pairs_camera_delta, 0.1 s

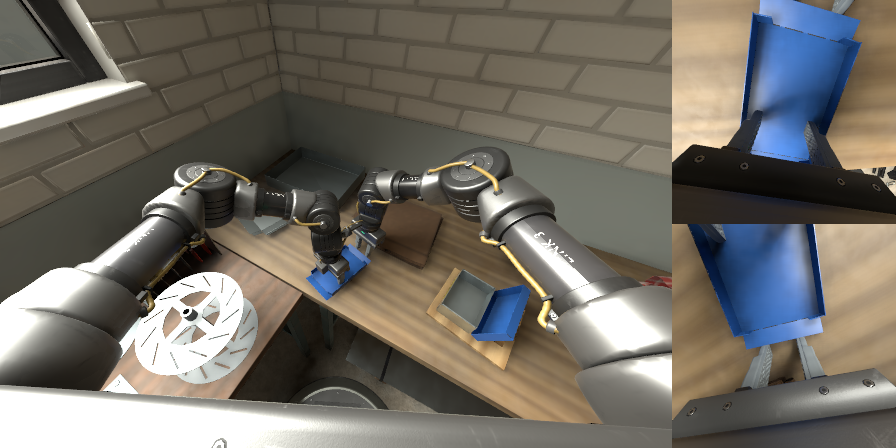R 95 90 787, -7 70 71, -67 -56 49, 35. L -8 160 725, 7 61 79, 68 55 -49, 59. Base. Head 3 49. Camera 1423, 0 -66 -75

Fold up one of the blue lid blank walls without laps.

R: position x=-11 y=+6 z=-6 rotation rx=-1.8 ry=-1.2 rz=+0.9 grip=+1 | L: position x=+2 y=+10 z=+13 rotation rx=+0.3 ry=+0.0 rz=-0.1 grip=+1 | base forward=+0 left=+0 turn_left=+0.0
